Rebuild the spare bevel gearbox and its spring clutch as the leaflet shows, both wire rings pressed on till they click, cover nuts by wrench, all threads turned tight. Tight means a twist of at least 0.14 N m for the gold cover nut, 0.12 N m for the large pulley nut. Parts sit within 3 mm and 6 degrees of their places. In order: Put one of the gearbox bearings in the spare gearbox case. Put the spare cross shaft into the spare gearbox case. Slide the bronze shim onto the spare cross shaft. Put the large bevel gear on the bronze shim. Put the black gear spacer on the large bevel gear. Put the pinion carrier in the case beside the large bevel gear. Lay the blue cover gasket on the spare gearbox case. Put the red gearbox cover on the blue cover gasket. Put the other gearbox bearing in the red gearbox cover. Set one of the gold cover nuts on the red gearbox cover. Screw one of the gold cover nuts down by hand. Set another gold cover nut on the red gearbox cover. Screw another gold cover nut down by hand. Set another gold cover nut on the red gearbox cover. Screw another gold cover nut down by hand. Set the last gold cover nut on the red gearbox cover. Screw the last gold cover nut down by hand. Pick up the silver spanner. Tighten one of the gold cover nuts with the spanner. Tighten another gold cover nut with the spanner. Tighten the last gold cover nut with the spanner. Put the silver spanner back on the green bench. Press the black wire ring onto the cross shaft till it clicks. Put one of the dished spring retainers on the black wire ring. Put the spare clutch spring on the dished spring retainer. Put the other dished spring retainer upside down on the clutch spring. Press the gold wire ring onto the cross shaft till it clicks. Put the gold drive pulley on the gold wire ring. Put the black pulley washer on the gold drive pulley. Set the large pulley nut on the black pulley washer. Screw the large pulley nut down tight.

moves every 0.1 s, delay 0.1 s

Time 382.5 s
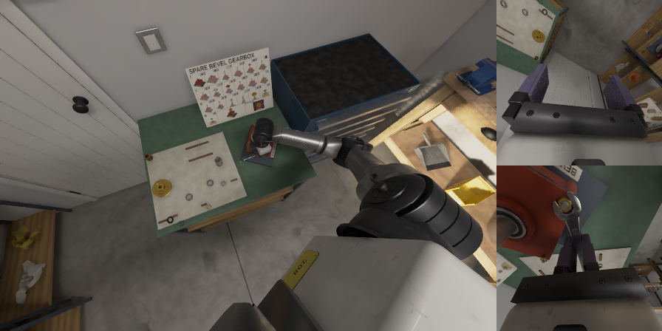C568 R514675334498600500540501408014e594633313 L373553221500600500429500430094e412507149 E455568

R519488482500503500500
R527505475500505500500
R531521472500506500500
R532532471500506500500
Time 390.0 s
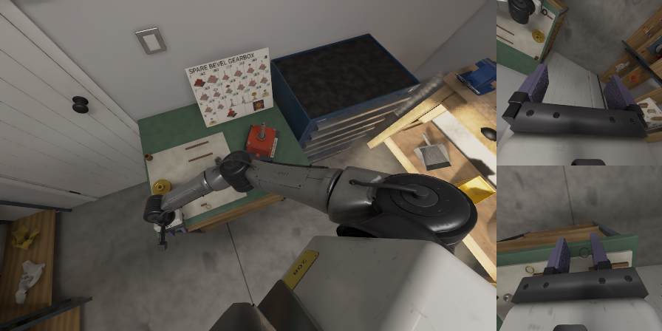C568 R428690249513592462407498464036e495620290 L373553221500600500429500430094e411507149 E455568

hold
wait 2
R498508503501500500500
R496517506501500499500
R495519507
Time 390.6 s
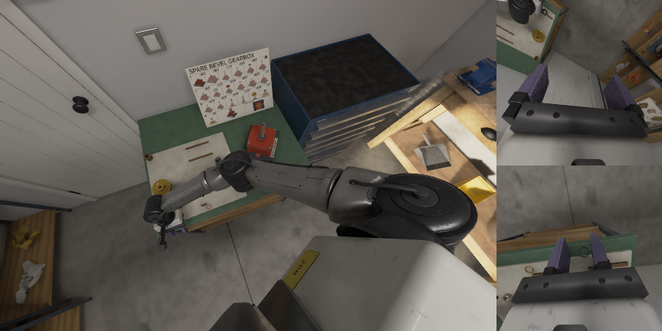C568 R427692250513592463407498464036e494621287 L373553221500600500429500430094e412507149 E455568

R496516507500500499500
R497514506
R498512505
R499507503
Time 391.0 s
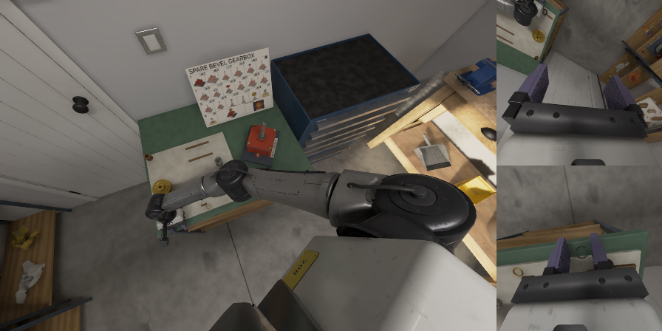C568 R426699252514592463407500464036e492622281 L373553221500600500429500430094e412507149 E455568

hold
hold
R500500500501500500481
hold
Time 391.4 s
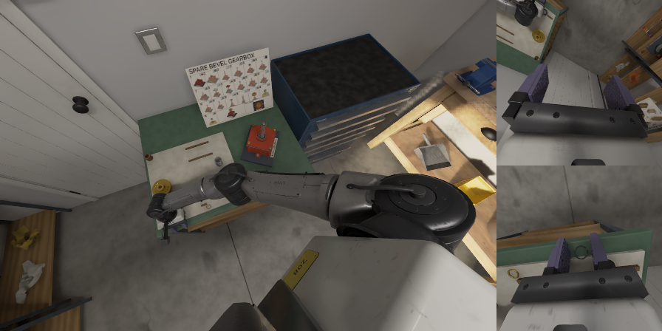C568 R426700253514592463407500464036e492622280 L373553221500600500429500430094e412507149 E455568

R500500500500500500500
hold
hold
hold
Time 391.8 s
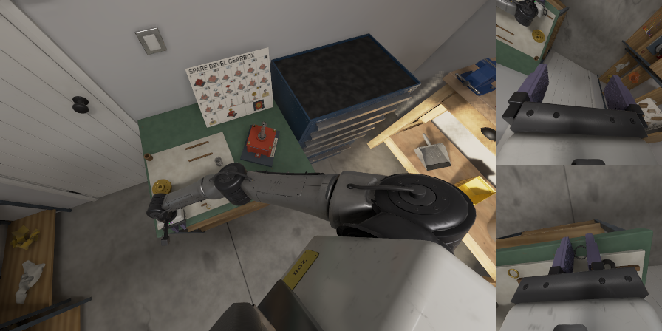C568 R426700253514592464407500464023e492622280 L373553221500600500429500430094e412507149 E455568

hold
R500500500500500500490
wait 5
R503488497500501500500
R508476497499502500500
R518470511498504500500
R527472525496507499500
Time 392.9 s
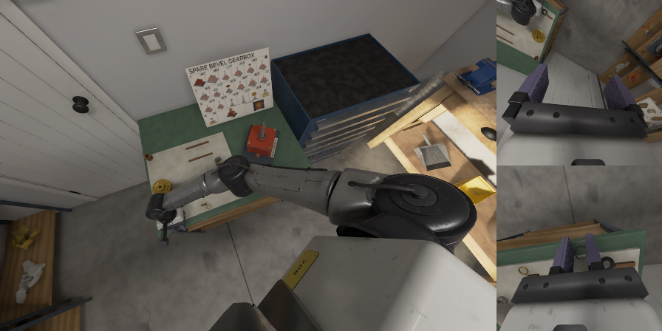C568 R429692253512592462406499467023e497621292 L373553221500600500429500430094e412507149 E455568

R532473535495508498500
R533474537495509498500
R532474537495509499500
R532474537495509499500
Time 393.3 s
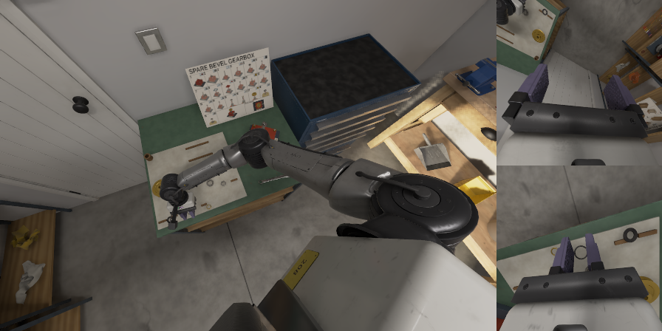C568 R442681268508589455402499479023e513618314 L373553221500600500429500430094e412507149 E455568

R533474538495509499500
R533475538495509499500
R533476538495509499500
R532477538495509499500
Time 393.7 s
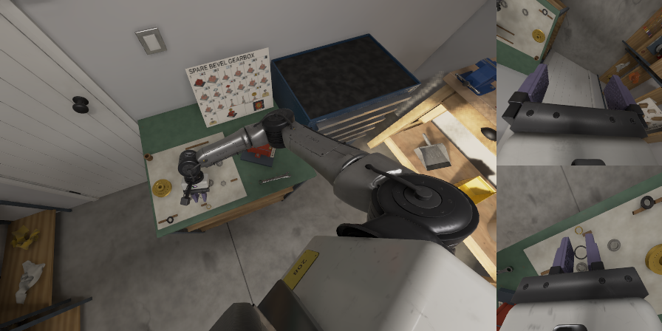C568 R456671283503586449400498492023e532614328 L373553221500600500429500430094e412507149 E455568

R532477538495509499500
R533478539495509500500
R534479539495509500500
R534480539495510500500
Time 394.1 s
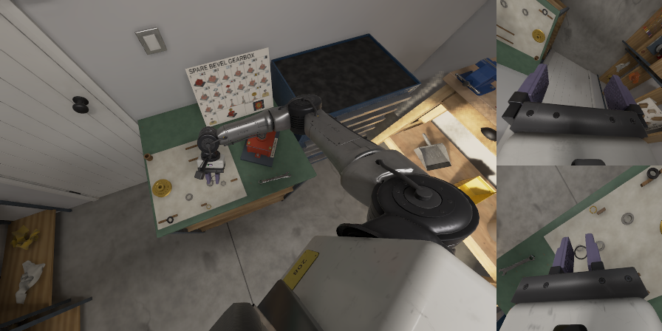C568 R470661299495582443400498506023e552609336 L373553221500600500429500430094e412507149 E455568

R533481539495510500500
R533482539495509500500
R534483539495509500500
R534484540495510501500
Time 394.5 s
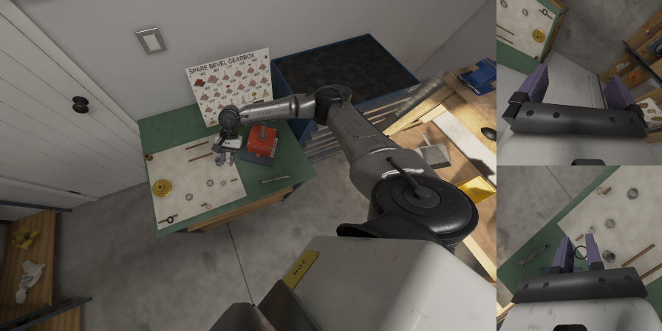C568 R484653316487578439402499520023e570603339 L373553221500600500429500430094e412507149 E455568

R534485541496510501500
R534486541496509501500
R533486540495509501500
R534486541495510501500
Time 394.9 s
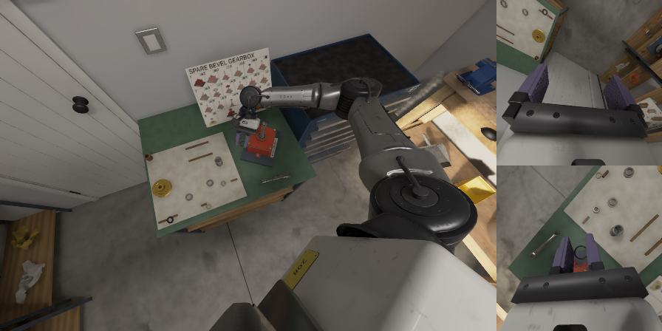C568 R498647333476573436406499534023e586597339 L373553221500600500429500430094e412507149 E455568

R534487541495510501500
R534488540495510502500
R530490536496509501500
R526494531497508501500
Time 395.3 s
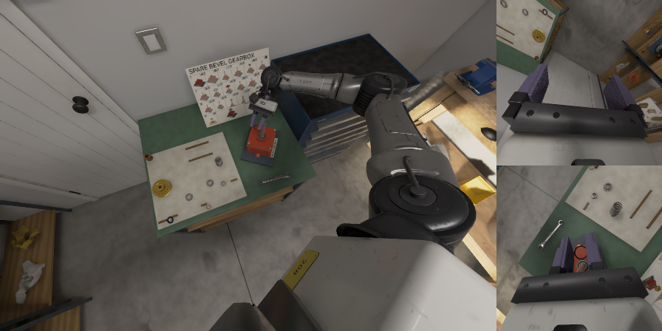C568 R512642349466568436412500547023e596592337 L373553221500600500429500430094e412507149 E455568

R516505520
R508515509499502500500e499501500
R501513502
hold
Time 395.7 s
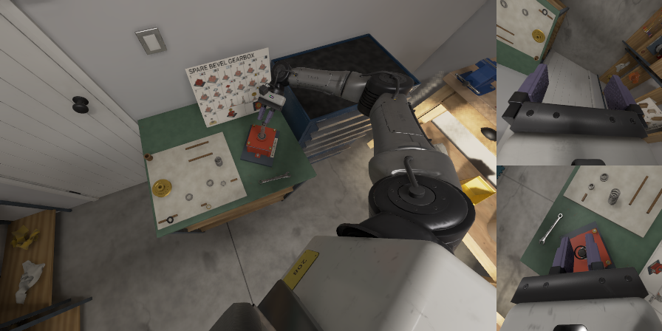C568 R517645355462567436414500551023e597592337 L373553221500600500429500430094e412507149 E455568

hold
hold
hold
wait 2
R500508499
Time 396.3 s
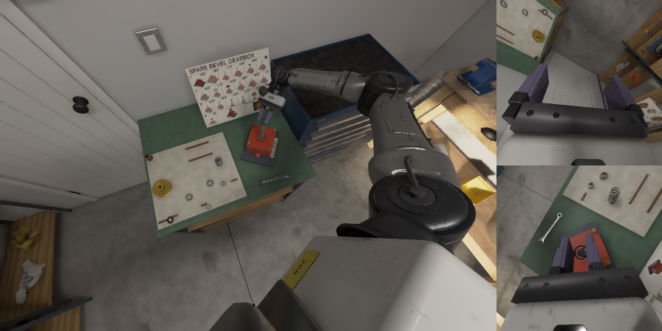C568 R517646355463567436414500551023e597592337 L373553221500600500429500430094e412507149 E455568

R501516499501500500500
R501522499
R500523500
R500522500
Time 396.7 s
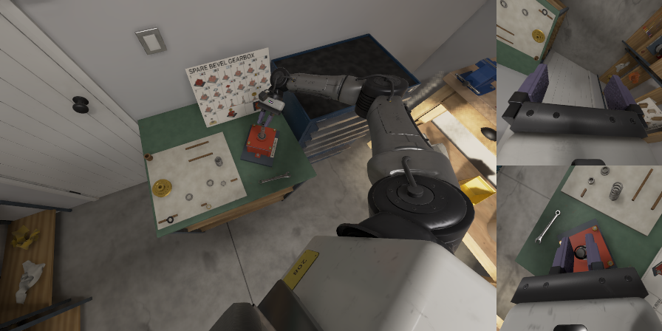C568 R517653355462567436414500551023e595596337 L373553221500600500429500430094e412507149 E455568

R500518500
R500513500
R500509500
R500505500
